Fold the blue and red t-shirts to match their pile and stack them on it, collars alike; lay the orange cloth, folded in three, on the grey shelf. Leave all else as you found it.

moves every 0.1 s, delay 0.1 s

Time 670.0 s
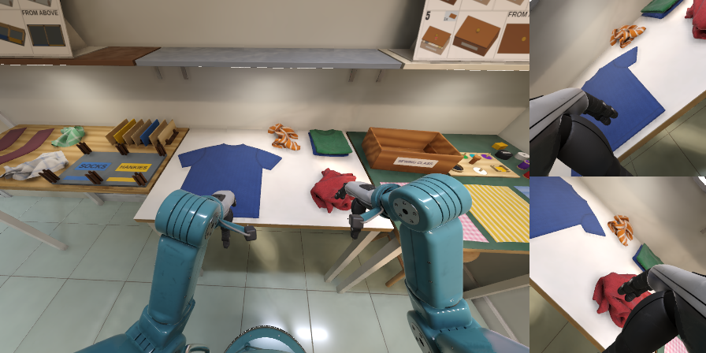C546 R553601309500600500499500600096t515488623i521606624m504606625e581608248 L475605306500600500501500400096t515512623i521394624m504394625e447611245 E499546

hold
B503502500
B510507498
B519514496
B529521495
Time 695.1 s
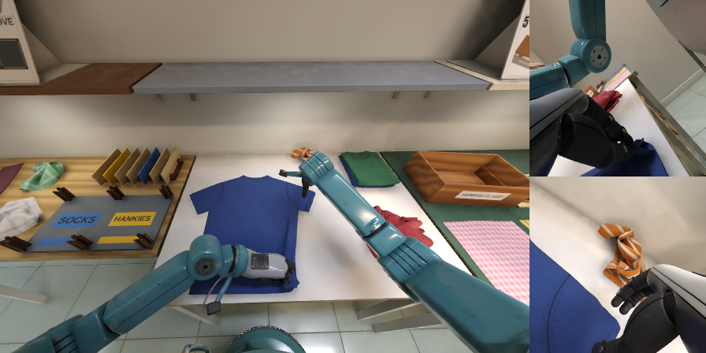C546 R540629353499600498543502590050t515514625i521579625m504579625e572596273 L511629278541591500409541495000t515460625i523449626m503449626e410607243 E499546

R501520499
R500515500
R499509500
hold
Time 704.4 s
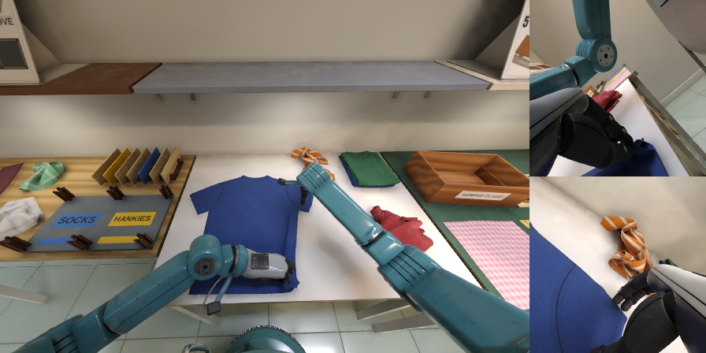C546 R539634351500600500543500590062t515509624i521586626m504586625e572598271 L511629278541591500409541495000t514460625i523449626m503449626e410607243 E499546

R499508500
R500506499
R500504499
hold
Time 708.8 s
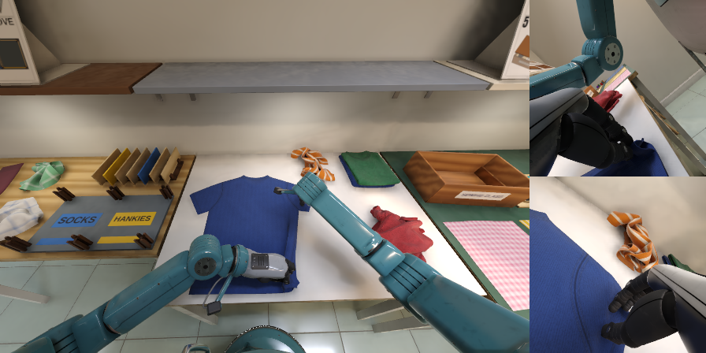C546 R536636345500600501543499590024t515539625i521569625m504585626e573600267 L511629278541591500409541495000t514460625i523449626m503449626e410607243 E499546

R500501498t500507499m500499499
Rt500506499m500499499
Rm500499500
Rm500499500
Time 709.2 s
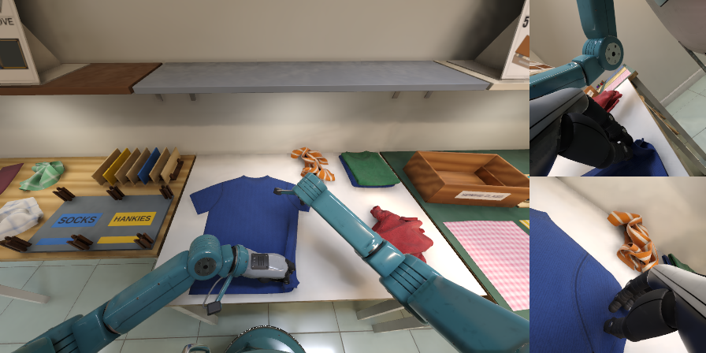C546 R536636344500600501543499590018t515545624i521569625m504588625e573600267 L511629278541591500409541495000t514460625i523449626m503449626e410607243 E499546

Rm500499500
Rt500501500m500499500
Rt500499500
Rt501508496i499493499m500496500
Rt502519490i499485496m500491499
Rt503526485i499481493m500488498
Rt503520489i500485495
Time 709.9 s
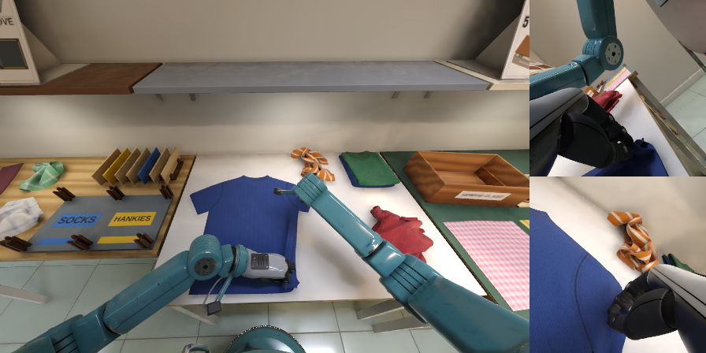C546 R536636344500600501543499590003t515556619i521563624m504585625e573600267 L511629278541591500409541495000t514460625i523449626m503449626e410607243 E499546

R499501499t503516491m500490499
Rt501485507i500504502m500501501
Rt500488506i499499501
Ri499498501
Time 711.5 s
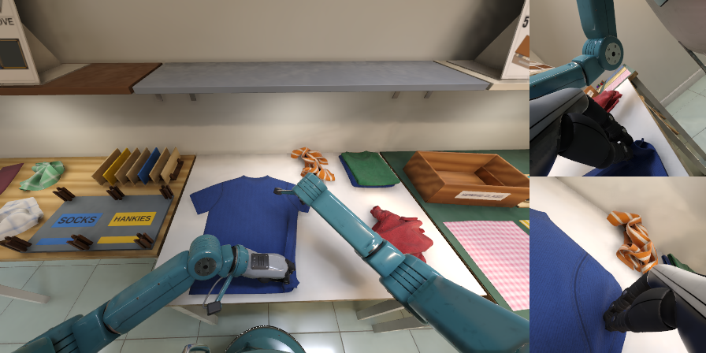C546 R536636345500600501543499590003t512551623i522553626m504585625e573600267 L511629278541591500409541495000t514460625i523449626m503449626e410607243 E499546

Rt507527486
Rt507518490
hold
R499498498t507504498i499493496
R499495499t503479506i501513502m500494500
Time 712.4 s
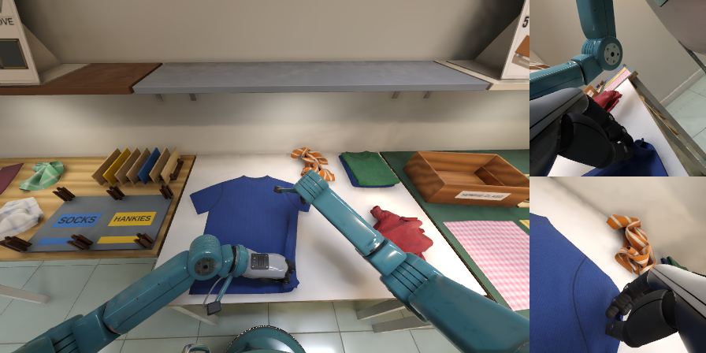C546 R536632345500600500539500592031t513528625i522569626m504578626e575599268 L511629278541591500409541495000t514460625i523449626m503449626e410607243 E499546

R501495506500482500500
R502496506500482500500
R502497506500482500500
R502497506500482500500
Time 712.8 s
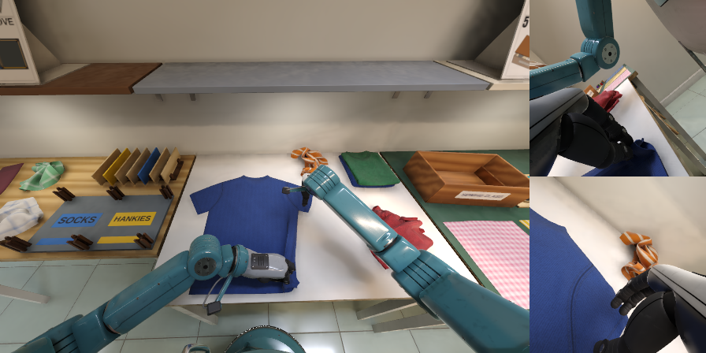C546 R537630347500600500514499599047t515516625i521578626m504578626e581597268 L511629278541591500409541495000t514460625i523449626m503449626e410607243 E499546

R502498506500482501500
R502498505500482501500
R502499505500482500500
R502499506500482500500e513489506
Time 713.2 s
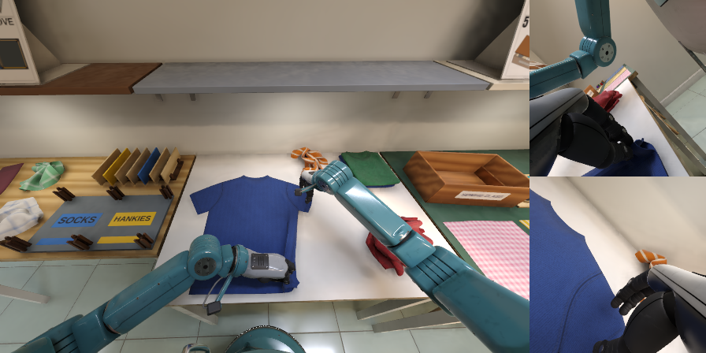C546 R538629349500600500487500599048t515515625i521578626m504578626e587594269 L511629278541591500409541495000t514460625i523449626m503449626e410607243 E499546

R501499506500482500500
R502500505499482500500
R502500504499482500500
R501499505500482500500
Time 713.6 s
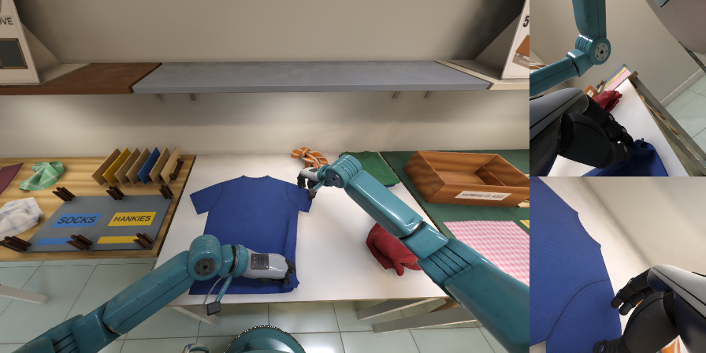C546 R539629352500600500461501592048t515515625i521578626m504578626e591589272 L511629278541591500409541495000t514460625i523449626m503449626e410607243 E499546

R501500505500482500500
R502500505499482500500
R502500504499481500500
R501500504500481500500
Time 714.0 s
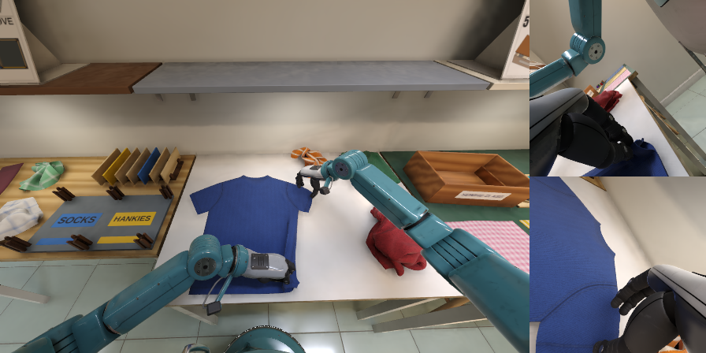C546 R539629354501600499437501578048t515515625i521578626m504578626e591585275 L511629278541591500409541495000t514460625i523449626m503449626e410607243 E499546

R500500504500482499500
R501500504499482499500
R501500505499482499500
R501501504499482499500
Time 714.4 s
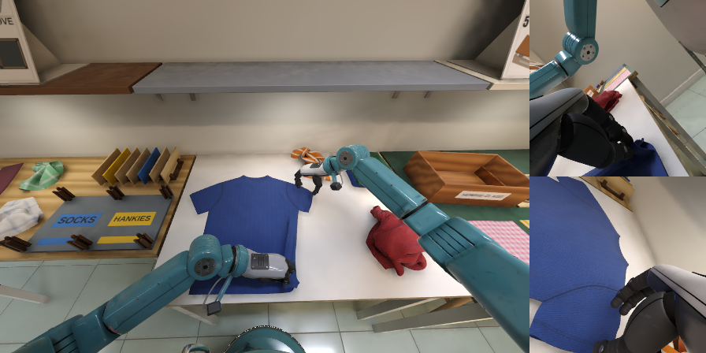C546 R540629356502600499418502558048t515515625i521578626m504578626e588581280 L511629278541591500409541495000t514460625i523449626m503449626e410607243 E499546

R501501503500485499500
R500500502500489500500
R500500501500494500500
R499500500
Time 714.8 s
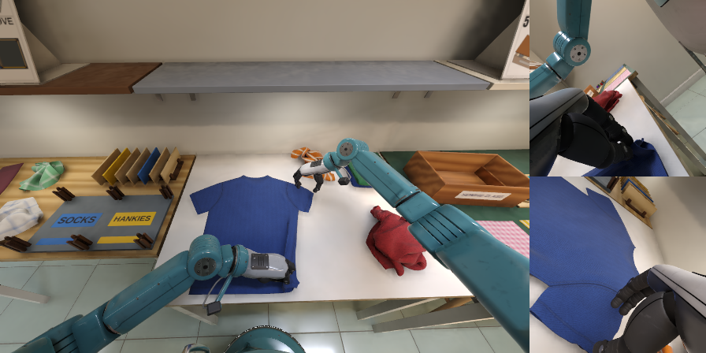C546 R540629357503600498409503540048t515515625i521578626m504578626e585579284 L511629278541591500409541495000t514460625i523449626m503449626e410607243 E499546

hold
hold
R499501501
R498503502
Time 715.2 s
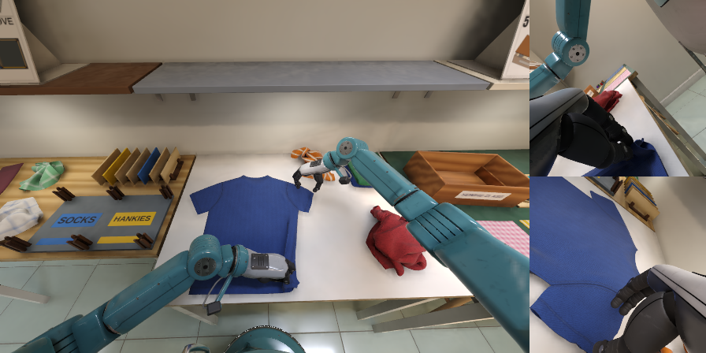C546 R540629357503600499408503540048t515515625i521578626m504578626e584579284 L511629278541591500409541495000t514460625i523449626m503449626e410607243 E499546

R497504503
R497505504500500501500
R497506503501500501500
R497506502
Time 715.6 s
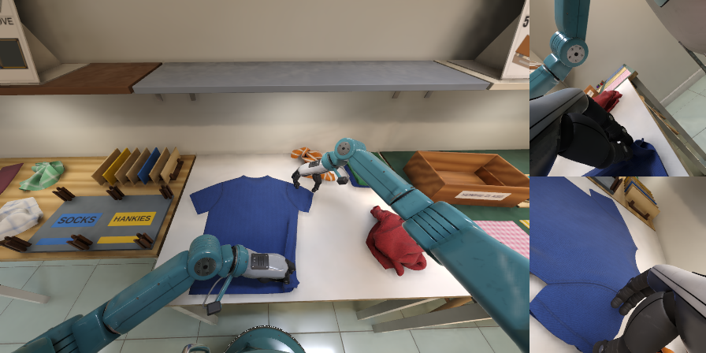C546 R539631358502600499408502540048t515515625i521578626m504578626e582579285 L511629278541591500409541495000t514460625i523449626m503449626e410607243 E499546

R498507502
R499508502
R499508501
R499507499
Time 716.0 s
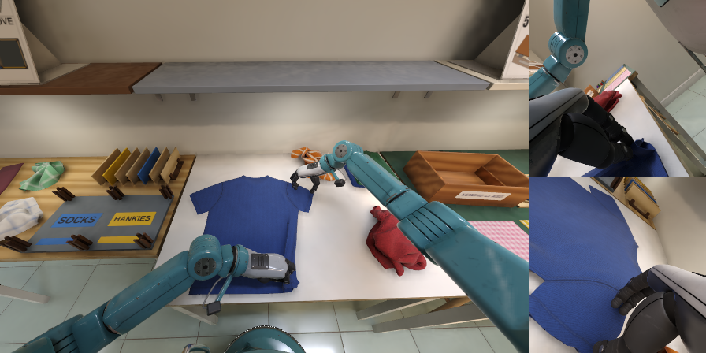C546 R539634359502600499408502540048t515515625i521578626m504578626e580580285 L511629278541591500409541495000t514460625i523449626m503449626e410607243 E499546

R500505499
R500504500
hold
hold
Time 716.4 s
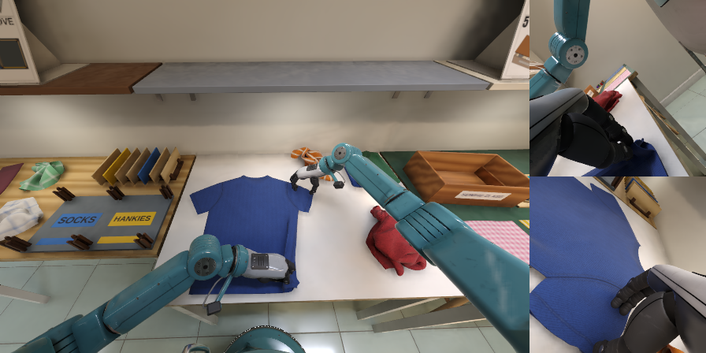C546 R538636359501600500408501540047t515515625i521577626m504578625e580580285 L511629278541591500409541495000t514460625i523449626m503449626e410607243 E499546

R499504500t500505500i500497500m500497500
R498504500t500507500i500495500m500495500
R497504501i500495500
R497504501t500506500i500495500m500495500
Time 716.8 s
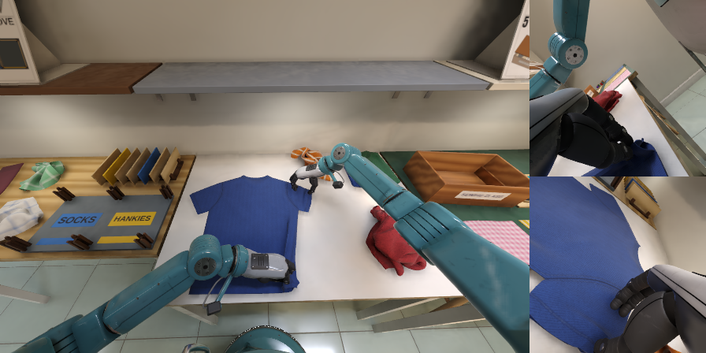C546 R537636360501600500408501540039t515520625i521573625m504574625e579580285 L511629278541591500409541495000t514460625i523449626m503449626e410607243 E499546

R497504501t500505500i500495500m500496500
R497504501t500505500i500495500m500496500
R497504501t500505499i500495500m500496500
R497504501t500506500i500495500m500496501
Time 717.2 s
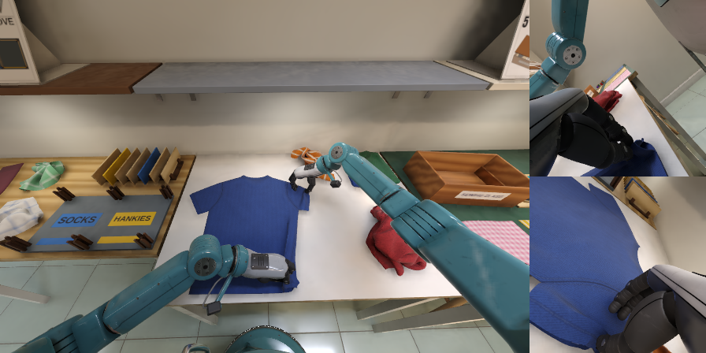C546 R536636360501600500408501540029t515524625i521567625m504568625e578579286 L511629278541591500409541495000t514460625i523449626m503449626e410607243 E499546

R497504501i500495500m500496501
R497503500t500505500i500496500m500496500
R497504500t500506499i500496500m500495500
R497504501t500507499i500495500m500495500
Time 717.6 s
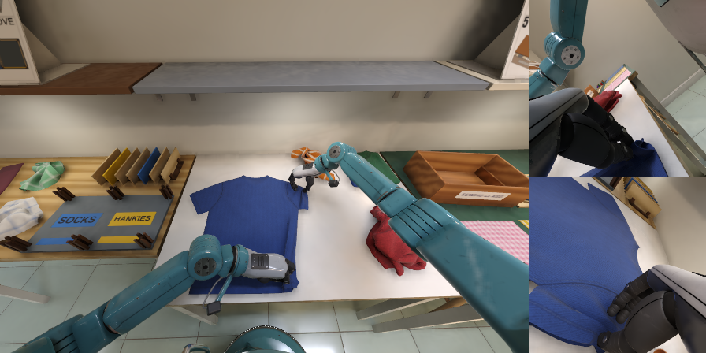C546 R535636361502600500408502540021t515527625i521562625m504563625e576579287 L511629278541591500409541495000t514460625i523449626m503449626e410607243 E499546

R497504501m500496500
R496504501t500506500i500496500m500495500
Rt501501500i500495500m500495500
R498504500m500496500
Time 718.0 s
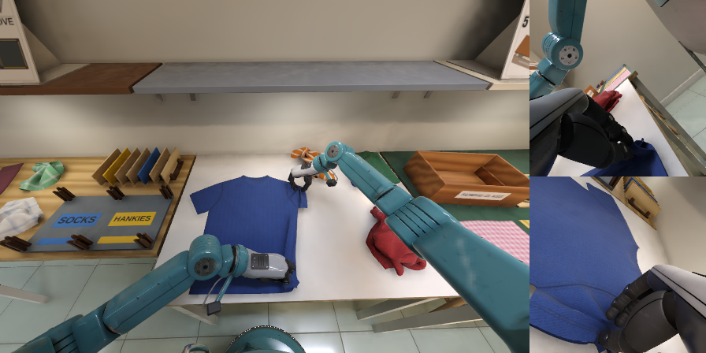C546 R533636362502600500408502540013t515528625i521557625m504557625e575579288 L511629278541591500409541495000t514460625i523449626m503449626e410607243 E499546

Ri500495500m500495500
Ri500495500m500495500
Ri500495500m500495500
R500504499i500495499m500495500
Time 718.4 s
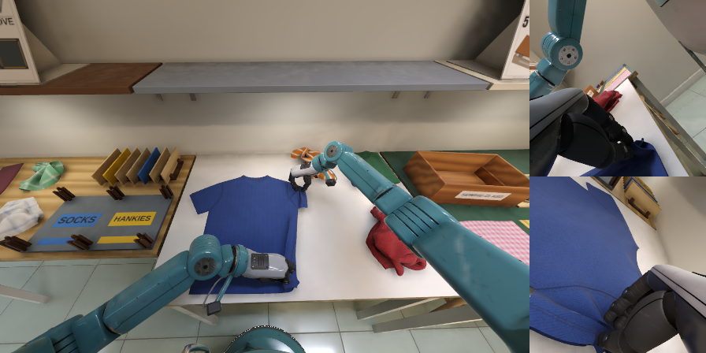C546 R533636362502600500408502540010t515527625i521551626m504552625e575578288 L511629278541591500409541495000t514460625i523449626m503449626e410607243 E499546

Ri500495499m500495500
Rt501516496i499493497m500497498
Rt503528491i498486494m500494496
Rt504537485i497481490m501491494
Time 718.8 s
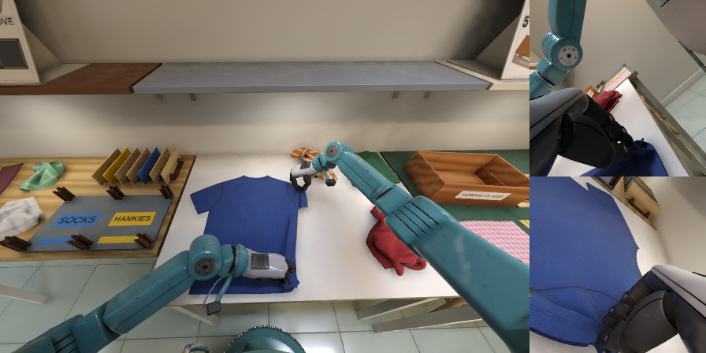C546 R533636362502600499408502540001t515530625i521545624m504547624e575579288 L511629278541591500409541495000t514460625i523449626m503449626e410607243 E499546

hold
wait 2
Rt504534486
Ri497481490
R499502499
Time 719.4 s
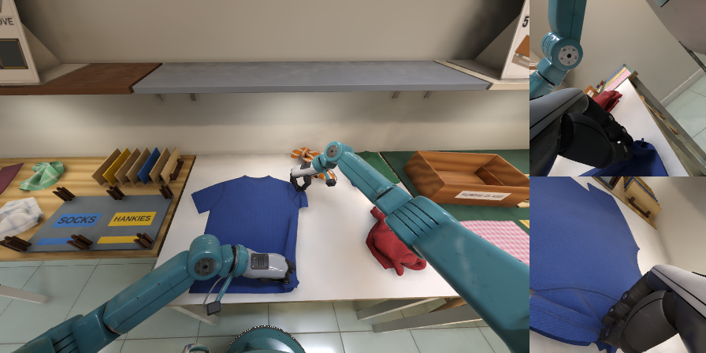C546 R533636361502600499408502540000t515532625i521547624m506545624e575578288 L511629278541591500409541495000t514460625i523449626m503449626e410607243 E499546

Rm499492496
R498501500i497480489
hold
Rt504534485
R499500499
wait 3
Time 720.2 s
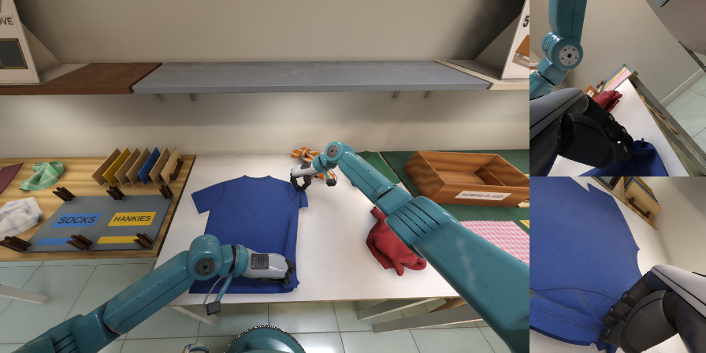C546 R533635361502600499408502540000t515532624i521547624m506545624e575579287 L511629278541591500409541495000t514460625i523449626m503449626e409607243 E499546

R498499500
hold
R498498500
R498496499
R498495499
R497493499
R495490499
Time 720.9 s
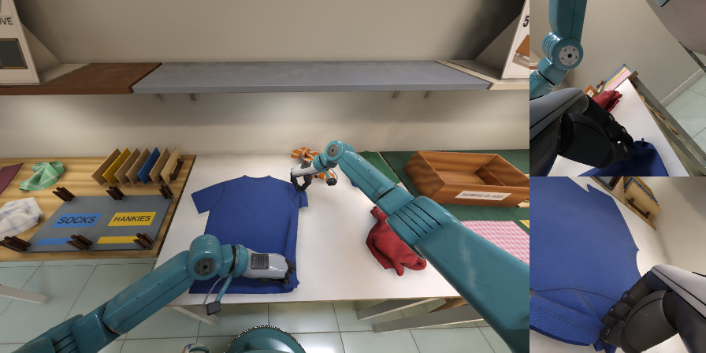C546 R533635361502600499408502540000t515532624i521547624m506545624e576578287 L511629278541591500409541495000t514460625i523449626m503449626e409607243 E499546

R493487499500500501500
R491485498
R490483498t505535485
R488482497i497482490
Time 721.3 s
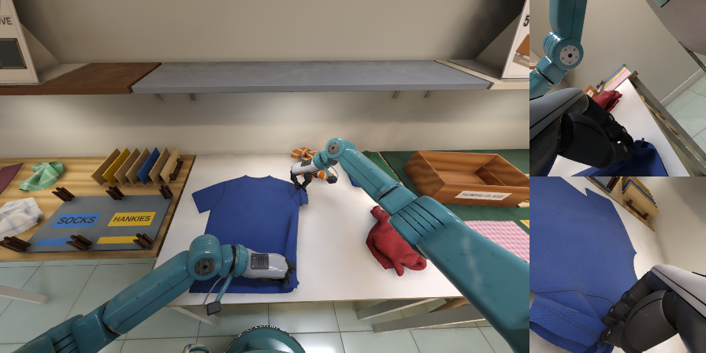C546 R533631361502600499409503540000t512532624i521545624m506543623e577578287 L511629278541591500409541495000t514460625i523449626m503449626e409607242 E499546

R486482497
R487483497t507532486m500494497
Rt507529487
hold
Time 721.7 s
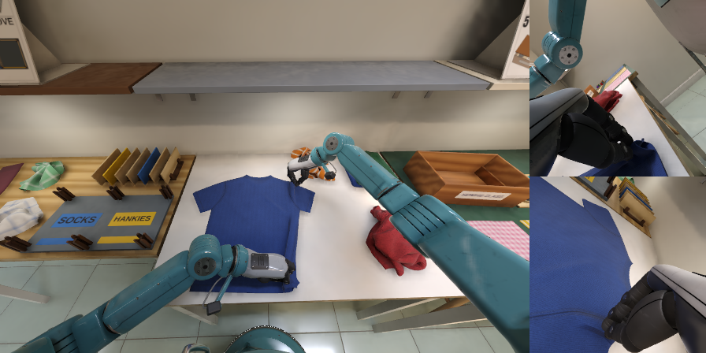C546 R529625360501600500408501540000t511539623i520540622m504546624e577577288 L511629278541591500409541495000t514460625i523449626m503449626e410607243 E499546

hold
Rt506518494i499497498m502498498
Rt506517494
Rt507525489i499492495m502496496
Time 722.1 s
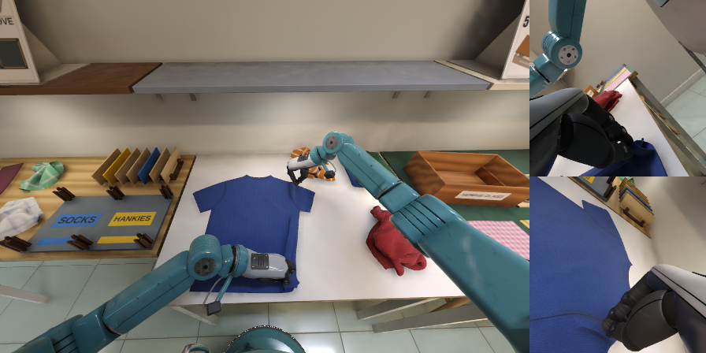C546 R529626360501600499408501540000t511540623i520542622m503547625e577577288 L511629278541591500409541495000t514460625i523449626m503449626e410607243 E499546

Rt507523490i500491495
Rt506514494i501497498m500497498 L500500500500500500500
Rt504505498i501503501m499500500
Rt503499500i502506502m500502501 L499499500
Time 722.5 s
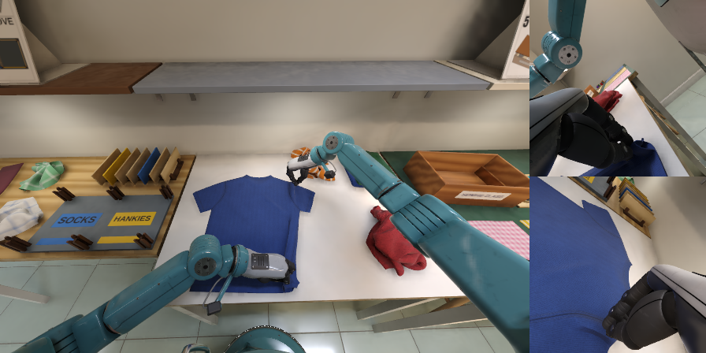C546 R529626360501600499408502540000t511541623i521544623m504549624e577577288 L512629278541591500409541495000t514460625i523449626m503449626e410607243 E499546

Rt503499500
Ri501504502m500501501
Rt502498500i501504501m500502501
R501500500t500485502i502516503m499516503
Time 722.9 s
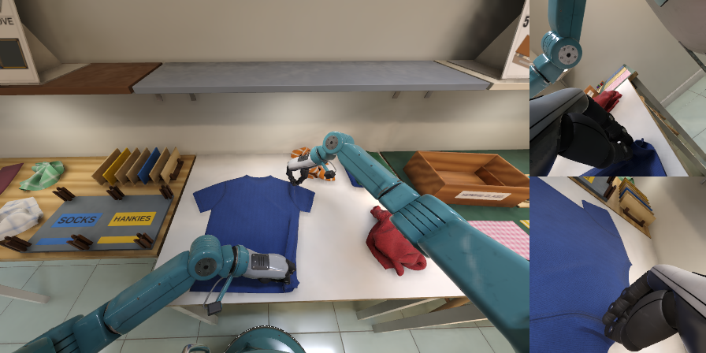C546 R529626360501600499408502540000t513540623i522550625m504551625e577577288 L512629278541591500409541495000t514460625i523449626m503449626e410607243 E499546

Rt500468502i501535502m500531502
R502501500t500462501i500539501m500539500
R503501499t501472499i499526499m501529498
R503501499i498516498
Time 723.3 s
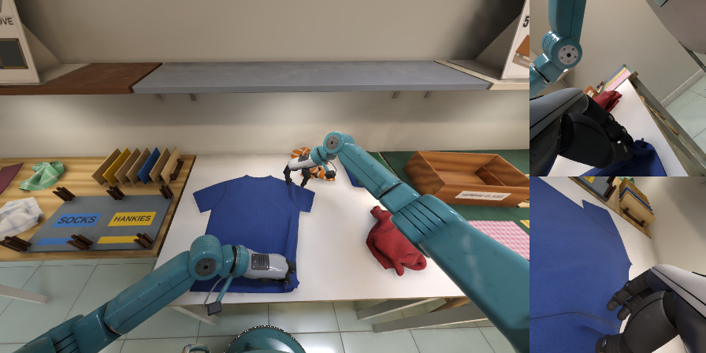C546 R530626360501600499408502540061t513508625i523584628m503584627e578577287 L512629278541591500409541495000t514460625i523449626m503449626e410607243 E499546

R503501500t501495499m501506498
R503501500t501499500i498504499
R503501500
R503501500
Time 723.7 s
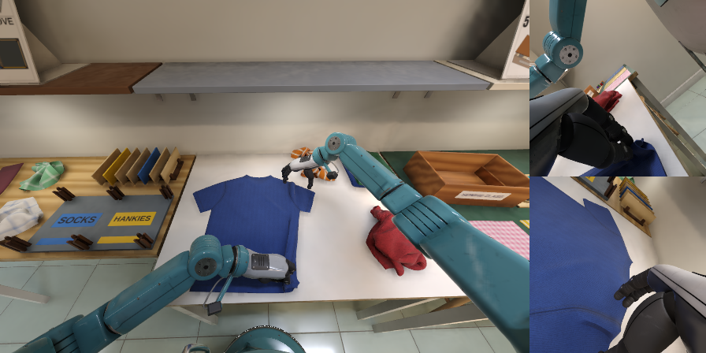C546 R531627360501600499408502540079t515500624i521594626m504594625e579578287 L512629278541591500409541495000t514460625i523449626m503449626e410607243 E499546

R503501500
R502501499
R502501499
R503501500
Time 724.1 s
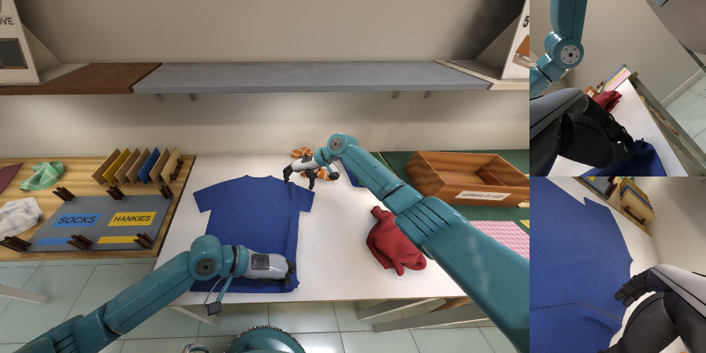C546 R533627360501600499408502540079t515500624i521594626m504594625e579578287 L512629278541591500409541495000t514460625i523449626m503449626e410607243 E499546

R503501500
R503501500
R503501500
R503501500
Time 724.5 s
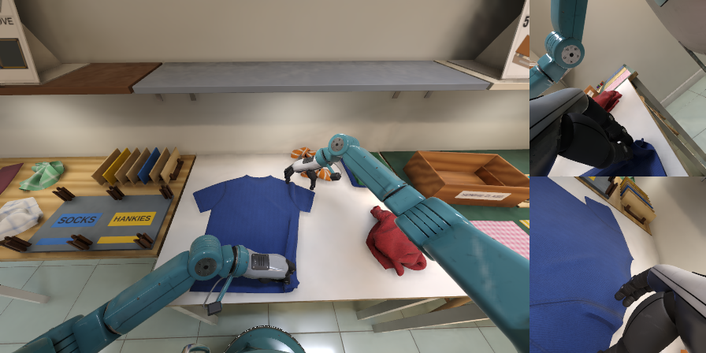C546 R534628360501600499408501540079t515500624i521594626m504594625e580578286 L512629278541591500409541495000t514460625i523449626m503449626e410607243 E499546

R503501499
R503501499
R503501500
R503502500
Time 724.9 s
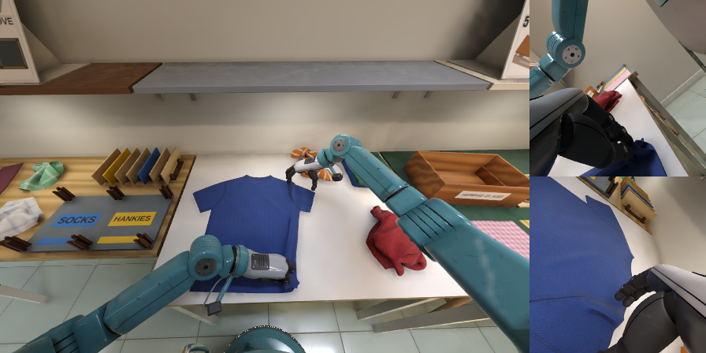C546 R535628360501600499408501540079t515500624i521594626m504594625e580578286 L512629278541591500409541495000t514460625i523449626m503449626e410607243 E499546

R503501500
R502501500
R501501500501500501500
hold
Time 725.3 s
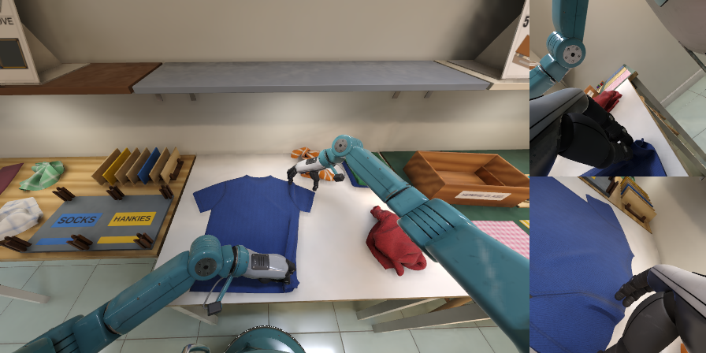C546 R536629360501600499408501540079t515500624i521594626m504594625e581578285 L512629278541591500409541495000t514460625i523449626m503449626e410607243 E499546

R500500499500500500500
hold
hold
R500502500
